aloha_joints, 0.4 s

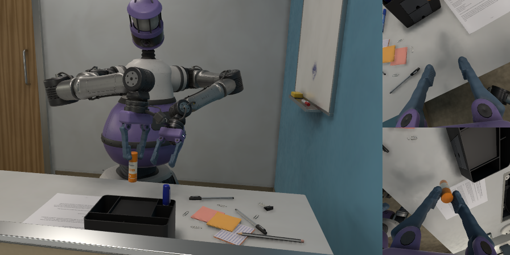R joints 88 44 -78 72 -104 99 19, 607 -374 934, 8 -14 -99, 12 -98 15, 21. L joints 93 -4 -107 82 67 -37 -137, 500 -206 853, 35 -57 -74, -86 -51 -1, 52. Torso joints 152. Camera 1407 -783 1218, -77 59 -22, 60 80 3
[1.618, -0.072, -1.874, 1.423, 1.165, -0.652, -2.399, 0.52, 1.541, 0.764, -1.360, 1.259, -1.817, 1.734, 0.329, 0.21, 0.152]

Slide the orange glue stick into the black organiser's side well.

[1.619, -0.075, -1.875, 1.419, 1.170, -0.652, -2.403, 0.52, 1.569, 0.750, -1.362, 1.060, -1.818, 1.662, -0.133, 0.01, 0.152]
